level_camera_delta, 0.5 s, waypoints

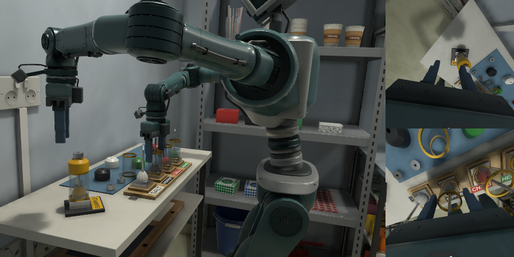R -112 280 1002, 1 100 0, 44 0 90, 63. L -296 158 709, -1 100 0, -24 0 97, 47. Base. Camera 369, 1 18 98, 100 -5 0

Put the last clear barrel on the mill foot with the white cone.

R472480513500501500500 L500500500500500499500 B500500500
